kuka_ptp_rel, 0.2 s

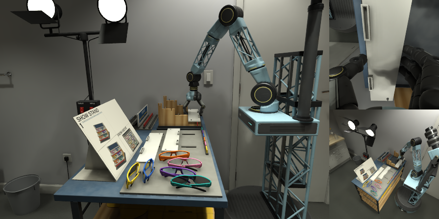R joints 24 20 -12 129 8 32 -41, 463 -278 74, 1 0 -100, 100 -2 1, 81, tips 0 -54 176, 30 51 178, 0 51 178, -30 51 178. Torso joints 442. Base. Camera 527 1260 452, 10 -97 -22, -100 -9 -3

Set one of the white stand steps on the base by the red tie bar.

GRIP(91.6)
SET_thumb({thumb_x 0.0, thumb_y -6.2, thumb_z 0.8})
SET_index({index_x 0.0, index_y 6.6, index_z 0.0})
SET_middle({middle_x 0.0, middle_y 6.6, middle_z 0.0})
SET_ring({ring_x 0.0, ring_y 6.6, ring_z 0.0})
